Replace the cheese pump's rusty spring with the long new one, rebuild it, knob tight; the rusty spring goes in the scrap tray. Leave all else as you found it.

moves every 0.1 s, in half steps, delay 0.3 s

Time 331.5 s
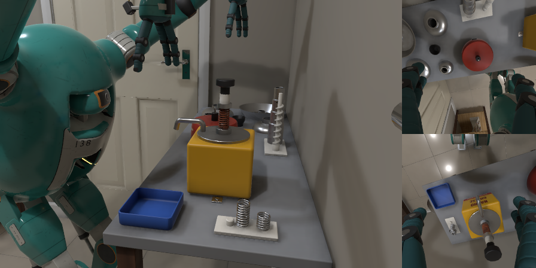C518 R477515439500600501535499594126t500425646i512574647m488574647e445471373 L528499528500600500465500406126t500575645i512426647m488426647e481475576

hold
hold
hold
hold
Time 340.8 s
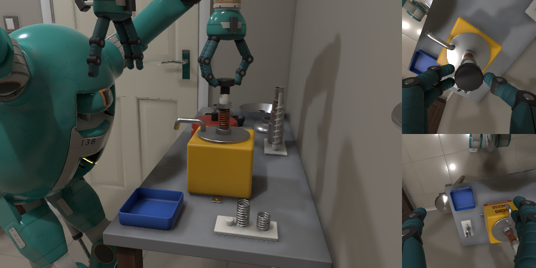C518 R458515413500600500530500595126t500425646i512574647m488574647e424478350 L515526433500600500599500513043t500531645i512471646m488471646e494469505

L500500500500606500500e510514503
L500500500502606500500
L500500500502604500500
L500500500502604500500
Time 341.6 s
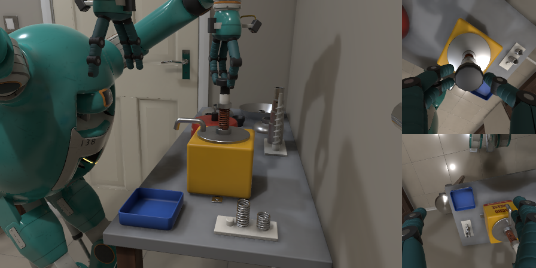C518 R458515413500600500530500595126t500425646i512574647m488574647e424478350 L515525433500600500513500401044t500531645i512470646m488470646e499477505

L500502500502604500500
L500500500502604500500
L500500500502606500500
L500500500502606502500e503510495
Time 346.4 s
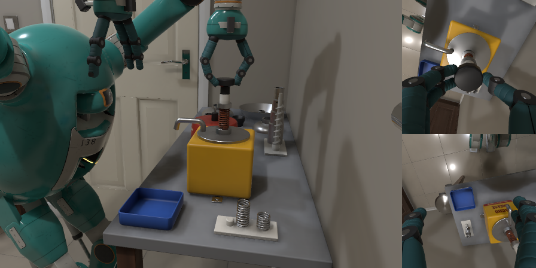C518 R458515413500600500530500595126t500425646i512574647m488574647e424478350 L515525433500600500595500532035t500527645i512475646m488475646e492467505

L500500498498390500500
L500498500498390500500t500481494i500513496m500514496e475476491
L500498500500400500500t500479492i500515495m500516495
L500498498500436500500t500483494i500512496m500513496
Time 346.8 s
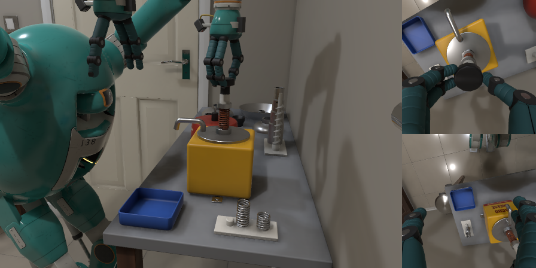C518 R458514413500600500530500595126t500425646i512574647m488574647e424478350 L515525433500600500541500591035t500527645i512475646m488475646e489464503

hold
Lt500481494i500513496m500514496
Lt500479492i500515495m500516495
Lt500483494i500512496m500513496
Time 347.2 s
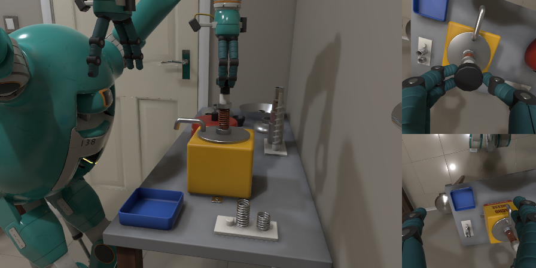C518 R458515413500600500530500595126t500425646i512574647m488574647e424478350 L515525433500600500494500600035t500527645i512476646m488475646e485461502

L502498500500502500500t500494499i500504499m500504499
L502498500500506500500t500501500i500499500m500499500
L500498500500510498500t500502500i500498500m500498500
L500500500500518500500t500503500i500497500m500497500
L500500500500542500500i500497500m500497500
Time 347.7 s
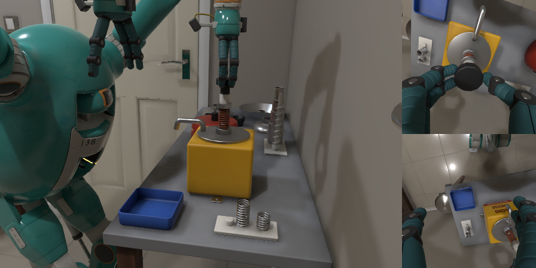C518 R458514413500600500530500595126t500425646i512574647m488574647e424478350 L515525433500600500496500600037t500528646i512475646m488474646e485461502

L500502500502568500500
L500500500502590500500i500498500m500498500
L500502500502600500500
L500500500500606500500
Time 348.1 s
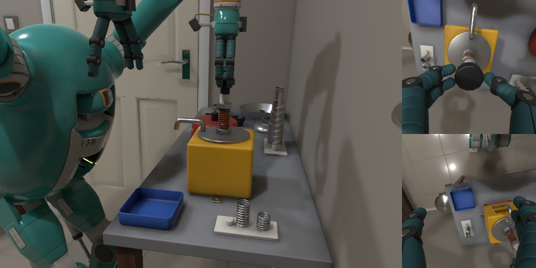C518 R458515413500600500530500595126t500425646i512574647m488574647e424478350 L515525432500600500527500596042t500531646i512471646m488471646e487462503

L500500500502606500500i500499500m500499500
L500500502502608500500
L500502500502608500500e513516504
L500502500502606500500
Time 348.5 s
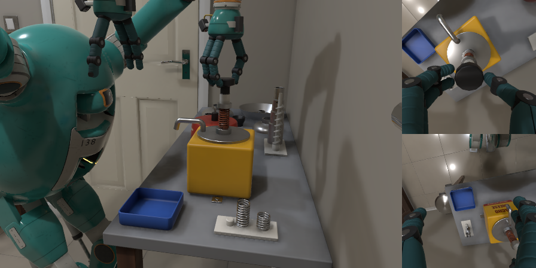C518 R458515413500600500530500595126t500425646i512574647m488574647e424478350 L515525433500600500586500550044t500531646i512470646m488470646e492467504

L498500498502606500500
L500500500500608500500
L500500500500608500500
L500500500502606500500e510514501
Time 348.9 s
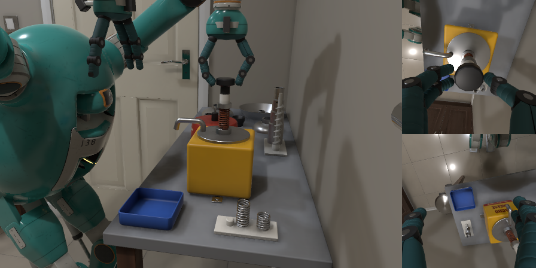C518 R458515413500600500530500595126t500425646i512574647m488574647e424478350 L515525433500600500596500473044t500531646i512470646m488470646e495471505

L500500500502606500500
L500500500502606500500
L500502500502608500500
L500500500502608500500
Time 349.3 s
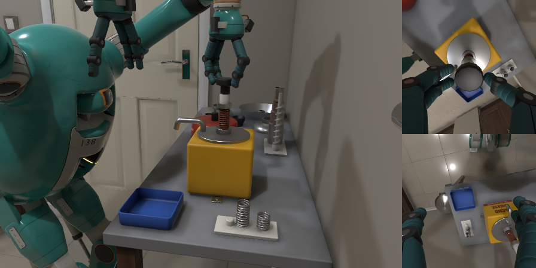C518 R458514413500600500530500595126t500425646i512574647m488574647e424478350 L515525432500600500547500412044t500531646i512470646m488470646e497474505

L500500500502608500500e506512499
L500500500502608502500
L500500500502606500500
L500500498500606500500
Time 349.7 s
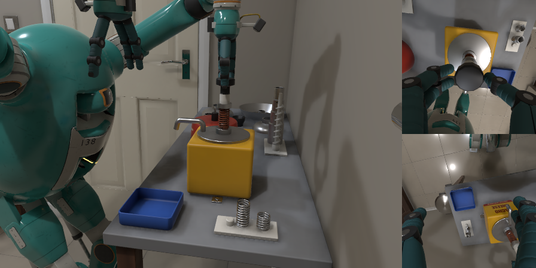C518 R458515413500600500530500595126t500425646i512574647m488574647e424478350 L515525433500600500469500405044t500531646i512470646m488470646e500478505

L500500500500608500500
L500500500502608500500e504508497
L500500500502606500500
L498500498502608502500
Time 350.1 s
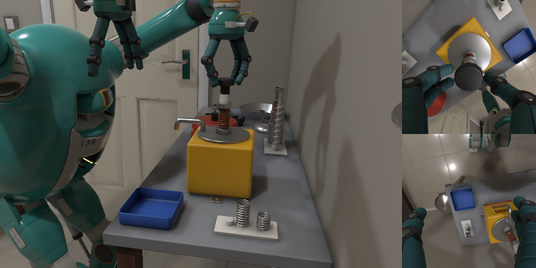C518 R458514413500600500530500595126t500425646i512574647m488574647e424478350 L515525433500600500410500456044t500531646i512470646m488470646e501482505

L500502500502608502500
L500500500502608500500
L500500500500606500500
L500500500500606500500
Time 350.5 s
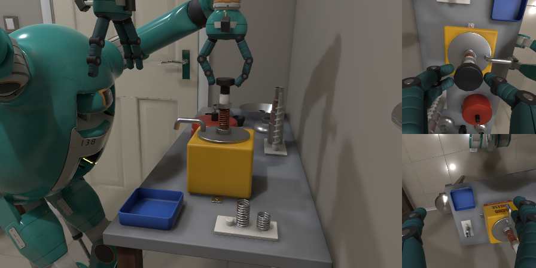C518 R458515413500600500530500595126t500425646i512574647m488574647e424478350 L515525432500600500406500534044t500531646i512470646m488470646e502484504

L500500500502600500500e502506498
L500500500502564500500
hold
hold
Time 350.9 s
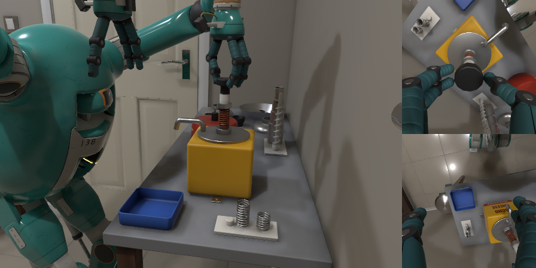C518 R458514413500600500530500595126t500425646i512574647m488574647e424478350 L515525433500600500457500590044t500531646i512470646m488470646e503487504

hold
L500500500500496500500t500495500i500508500m500508500
L500500500500494500500i500510500m500510500
L500500500500490500500t500495500i500504500m500505500
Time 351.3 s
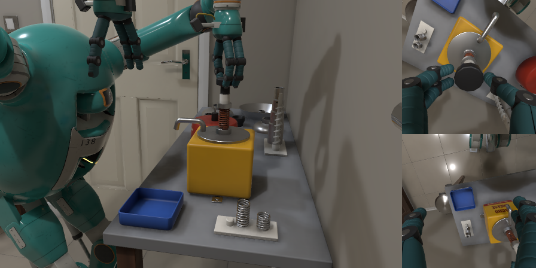C518 R458515413500600500530500595126t500425646i512574647m488574647e424478350 L515525433500600500466500594044t500531646i512470646m488470646e503487504

L500500500500484500500t500495498i500502499m500502499
L500500500500468500500t500485495i500509497m500509497
L500500500498448500500t500477492i500516495m500517495
L500498500498422500500t500475490i500518494m500519494
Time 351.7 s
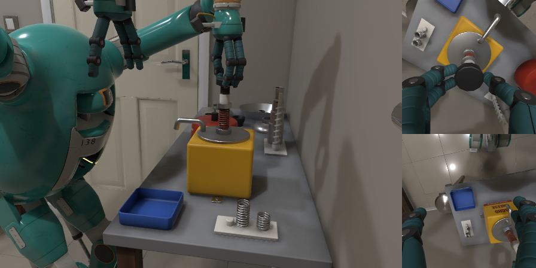C518 R458515413500600500530500595126t500425646i512574647m488574647e424478350 L515525433500600500459500591037t500529646i512475647m488474647e503487504

L500498500498402500500t500475491i500518494m500519494
L502498500500394498500i500519494e492482503
L502498500500390500500
L502498500498390500500
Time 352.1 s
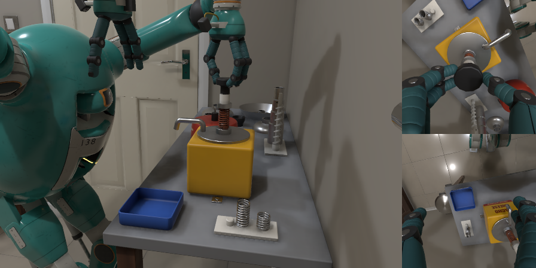C518 R458515413500600500530500595126t500425646i512574647m488574647e424478350 L515525433500600500418500557034t500527645i512476646m488475646e503486504

L500498500498392500500
L500498500498392498500
L500498500498390498500
L500498502498390500500e490478501
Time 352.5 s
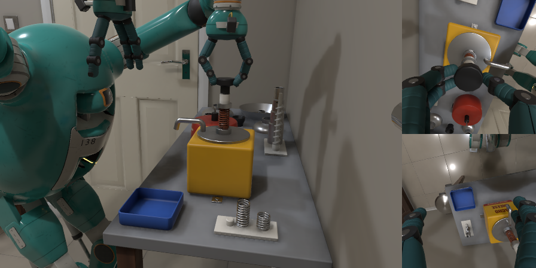C518 R458515413500600500530500595126t500425646i512574647m488574647e424478350 L515525432500600500402500479034t500527645i512476646m488475646e502482504

L500498502498390500500
L500498502500390500500
L500498502500392500500
L498498500498392500500
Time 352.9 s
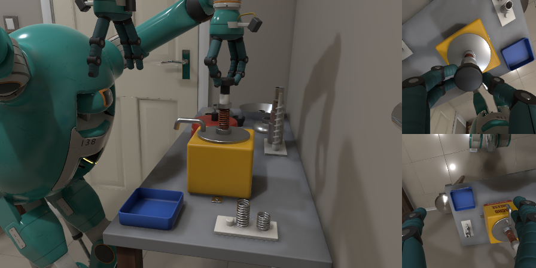C518 R458515413500600500530500595126t500425646i512574647m488574647e424478350 L515525432500600500449500414034t500527645i512476646m488475646e500479505

L498498500498392500500
L498498500498392500500e488480502
L498498500498390500500
L498498500498390500500
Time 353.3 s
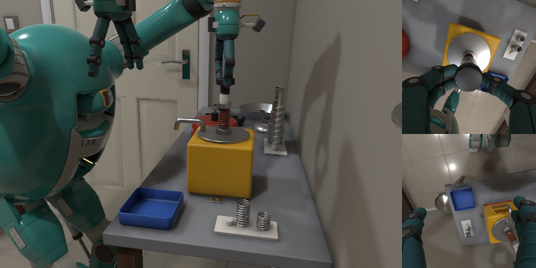C518 R458515413500600500530500595126t500425646i512574647m488574647e424478350 L515525432500600500527500404034t500527645i512476646m488475646e498476505

L498498500500390500500
L498498500500392500500
L498498500498392498500e484476498
L498498500498390498500
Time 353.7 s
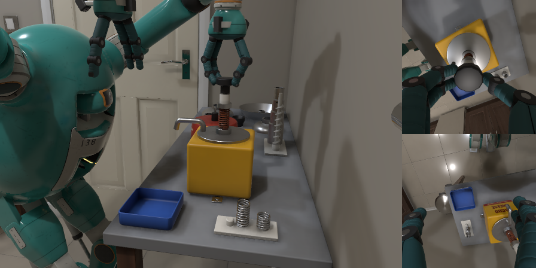C518 R458515413500600500530500595126t500425646i512574647m488574647e424478350 L515525433500600500589500454034t500527645i512476646m488475646e496472505

L500498500498392500500
L500498500498392500500
L500498500500390500500
L500498500500390500500e476476489
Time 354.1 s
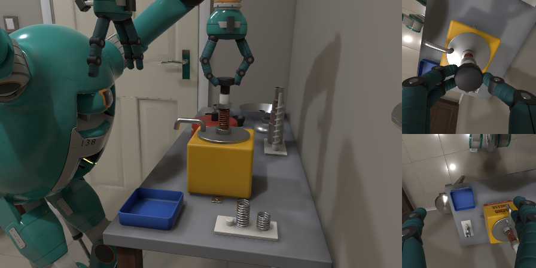C518 R458515413500600500530500595126t500425646i512574647m488574647e424478350 L515525433500600500595500533034t500527645i512476646m488475646e493468505

L500498500500390500500
L500498500500392498500
L500496500500400500500
L502498500498436500500
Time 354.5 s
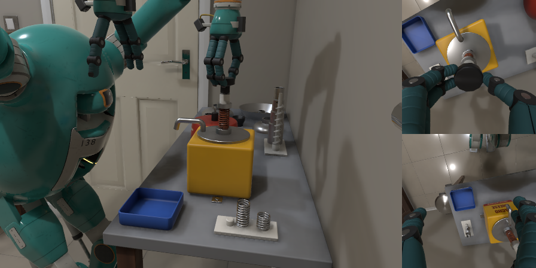C518 R458515413500600500530500595126t500425646i512574647m488574647e424478350 L515525433500600500541500591034t500527645i512476646m488475646e488463503

hold
L502498500500496500500
hold
hold
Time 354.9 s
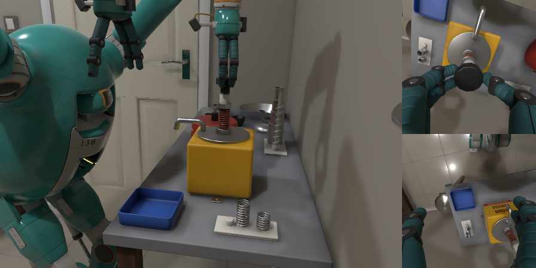C518 R458514413500600500530500595126t500425646i512574647m488574647e424478350 L515525433500600500493500600034t500527645i512476646m488475646e486461502

L500498500500504498500t500481494i500514496m500515496
L502498500500508498500t500493498i500505499m500505499
L502498500500512500500t500501500i500499500m500499500
L502498500500518500500t500502500i500498500m500498500
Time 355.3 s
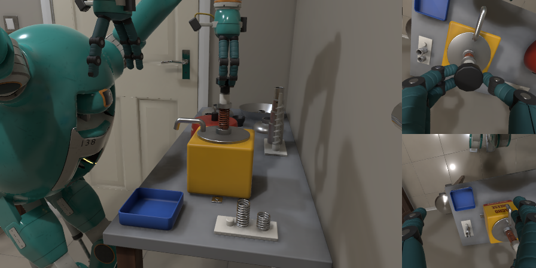C518 R458515413500600500530500595126t500425646i512574647m488574647e424478350 L515525433500600500494500600034t500527645i512476646m488475646e486461502

L500498500500540500500t500503500i500497500m500497500
L500500500502568500500i500497500m500497500
L500502500502590500500
L500502500502602500500i500498500m500498500
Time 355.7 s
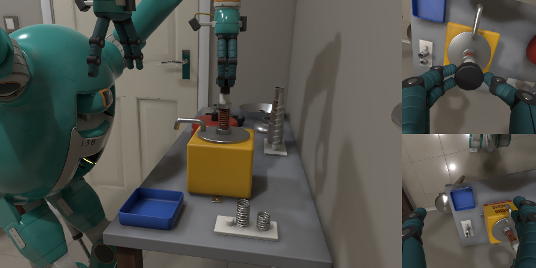C518 R458515413500600500530500595126t500425646i512574647m488574647e424478350 L515525432500600500511500599040t500530646i512473647m488473647e487462503

L500500500502606500500i500498500m500498500
L500500500502606500500e513514506
L500500500502606500500
L498500500500608500500
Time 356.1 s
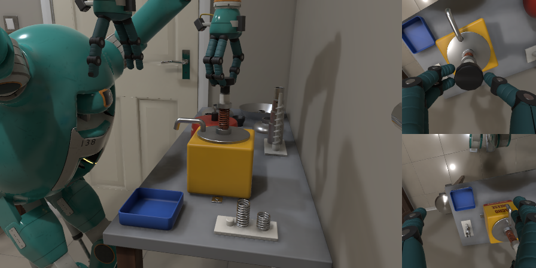C518 R458515413500600500530500595126t500425646i512574647m488574647e424478350 L515525432500600500574500567044t500531645i512471647m488470647e491466504

L500502500502608502500
L500500500502608500500
L500500500502606500500
L500500500500606500500e510514503
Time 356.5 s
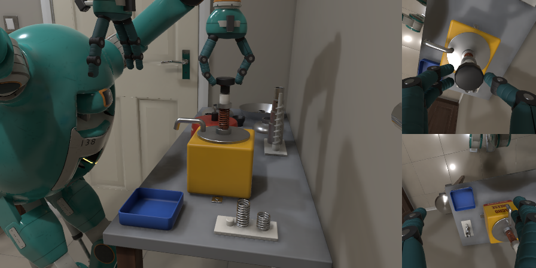C518 R458515413500600500530500595126t500425646i512574647m488574647e424478350 L515525433500600500600500493044t500531645i512470647m488470647e494470505

L500500500500606500500
L500500500502608500500
L500500500502608500500
L500502498502608500500
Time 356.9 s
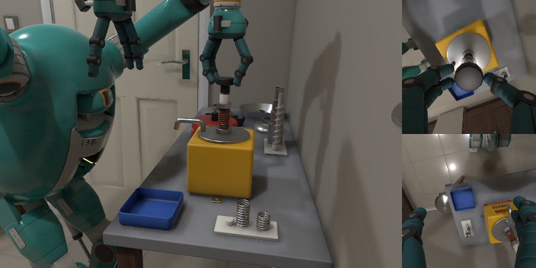C518 R458515413500600500530500595126t500425646i512574647m488574647e424478350 L515525433500600500565500424044t500531645i512470647m488470647e497474505

L500500500502608500500e508514499
L500500500500606500500
L498500500500606500500
L500502500502608500500
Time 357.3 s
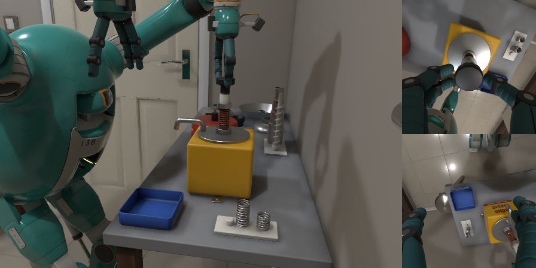C518 R458514413500600500530500595126t500425646i512574647m488574647e424478350 L515525432500600500499500400044t500531645i512470647m488470647e499477505

L500500500502608500500e504508497
L500500500502606500500
L498498500502608500500
L500500500502608500500
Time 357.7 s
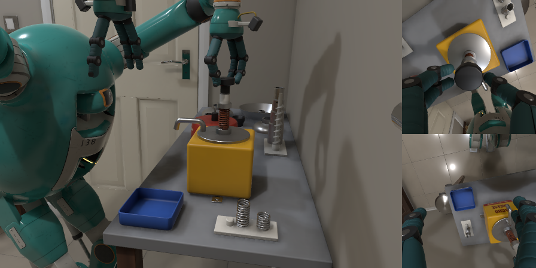C518 R458515413500600500530500595126t500425646i512574647m488574647e424478350 L515525433500600500421500439044t500531645i512470647m488470647e501481505

L500502500502606500500
L500502498502606502500
L500500500502608502500
L500500500500608500500e504506497
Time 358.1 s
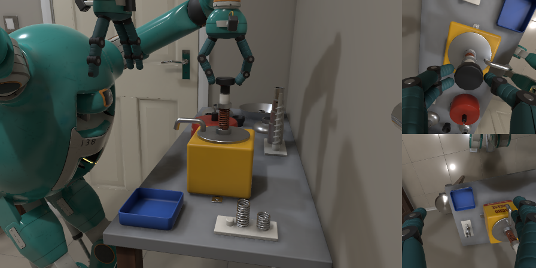C518 R458515413500600500530500595126t500425646i512574647m488574647e424478350 L515525433500600500401500514044t500531645i512470647m488470647e502484504

L500500500500606500500
L500500500502600500500
L500500500502562500500
L500500500500522500500
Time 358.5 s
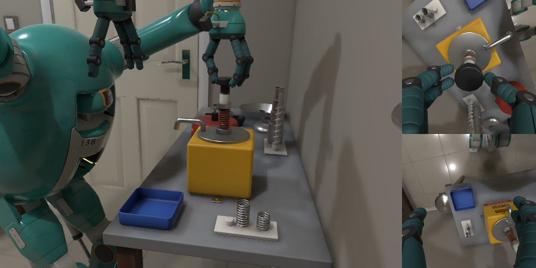C518 R458515413500600500530500595126t500425646i512574647m488574647e424478350 L515525433500600500442500581044t500531645i512470647m488470647e503486504

hold
L500500500500500500500
hold
Lt500496500i500504500m500504500
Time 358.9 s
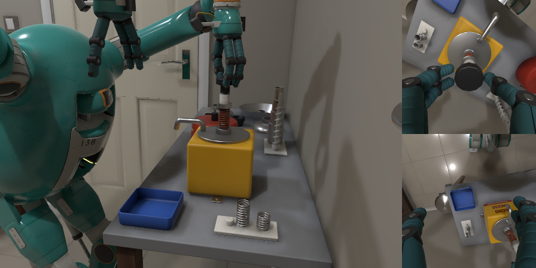C518 R458514413500600500530500595126t500425646i512574647m488574647e424478350 L515525433500600500466500594044t500531645i512470647m488470647e503487504

L500500500500496500500t500495500i500503500
L500500500500492500500t500493499i500505499m500505499
L500500500500490500500t500486495i500510497m500510497
L500500498500486500500t500478492i500516495m500516495
L500498498500468500500t500477491i500516495m500517495
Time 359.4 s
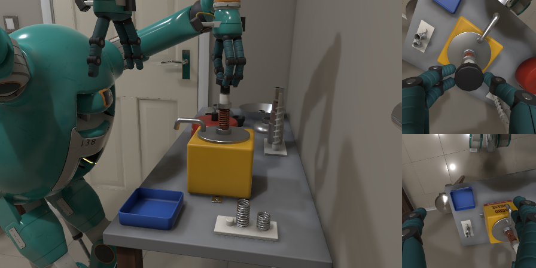C518 R458515413500600500530500595126t500425646i512574647m488574647e424478350 L515525433500600500464500593039t500529646i512473647m488473647e503487504

L500498498498446500500t500476491i500518495m500518495
L500498498498422500500
L500498498498402500500
L500498500498394500500e494482503
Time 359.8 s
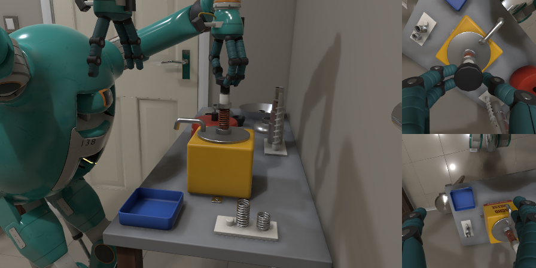C518 R458515413500600500530500595126t500425646i512574647m488574647e424478350 L515525433500600500442500582034t500527645i512475646m488475646e503486504

L500498500500392500500
L500498500500390498500
L500498500498390498500
L500498500498392500500
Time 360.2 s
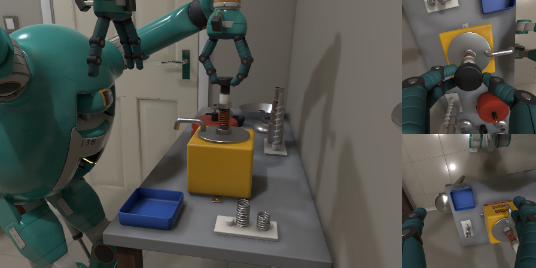C518 R458514413500600500530500595126t500425646i512574647m488574647e424478350 L515525433500600500402500519034t500526645i512475646m488475646e502484504

L500498500498392500500
L500498500498392500500e490478501
L500498500498392500500
L500498502498390500500
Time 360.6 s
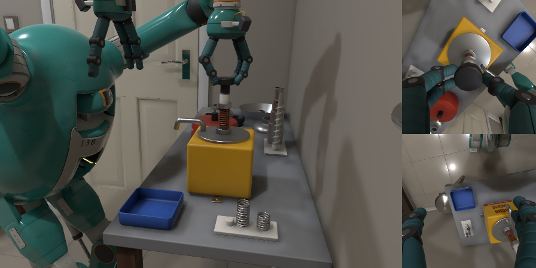C518 R458515413500600500530500595126t500425646i512574647m488574647e424478350 L515525432500600500419500442034t500526645i512475646m488475646e501481505

L500498502500390500500
L500498502500392500500
L500498502498392500500
L500498502498392500500
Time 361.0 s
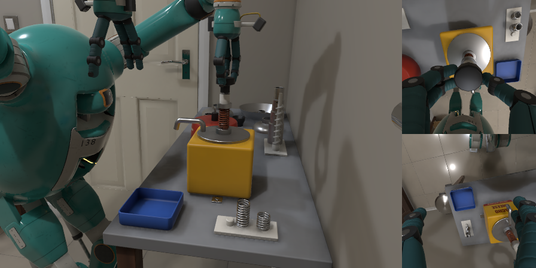C518 R458515413500600500530500595126t500425646i512574647m488574647e424478350 L515525432500600500486500401034t500526645i512475646m488475646e499477505

L498498500498392500500e486476500
L498498500500392498500
L498498500500392498500
L498498500498390500500
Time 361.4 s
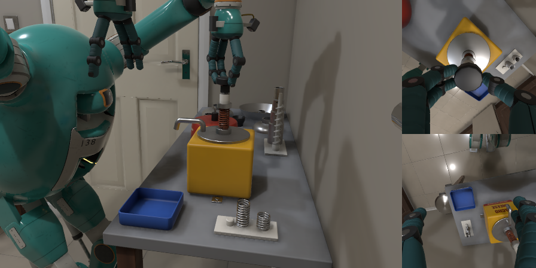C518 R458515413500600500530500595126t500425646i512574647m488574647e424478350 L515525432500600500562500422034t500526645i512475646m488475646e497474505

L498498500498390500500
L498498500498392498500
L498498500498392498500
L498498500498392500500
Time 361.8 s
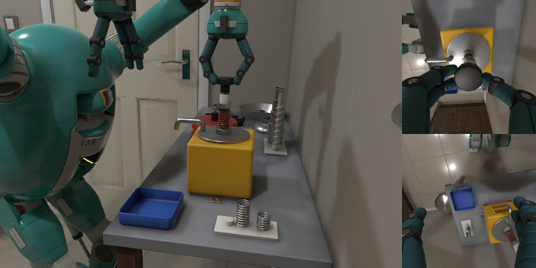C518 R459515413500600500530500595126t500425646i512574647m488574647e424478350 L515525433499600500600501492034t500526645i512475646m488475646e494470505

L500498500500390500500e479478493
L500498500500392500500
L500498500500392498500
L500498500500390500500
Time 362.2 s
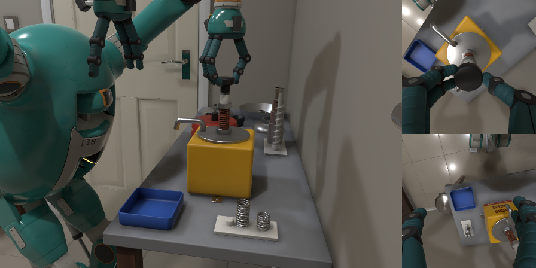C518 R458515413500600500530500595126t500425646i512574647m488574647e424478350 L515525433499600500574500567034t500526645i512475646m488475646e491466504

L500496500498398500500
L500496500500436500500
hold
hold
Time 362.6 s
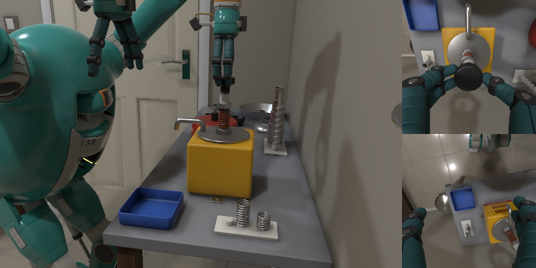C518 R458515413500600500530500595126t500425646i512574647m488574647e424478350 L515525433500600500505500600034t500526645i512475646m488475646e487462503

hold
L500498500500504498500t500488497i500509498m500509498
L500498500500506498500t500500499i500501500m500501500
L500498500500510500500t500501500i500499500m500499500
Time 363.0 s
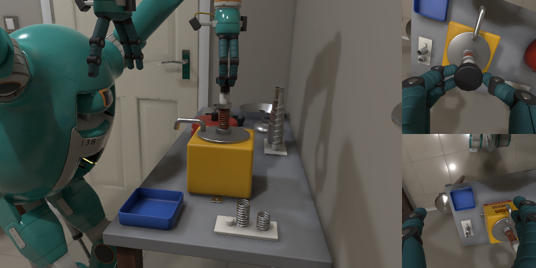C518 R458515413500600500530500595126t500425646i512574647m488574647e424478350 L515525433500600500495500600034t500526645i512475646m488475646e487462502

L500498500500518502500t500502500i500497500m500497500
L500500500502542500500t500502500m500497500
L500502500502568500500e508508501
L500502500502586500500
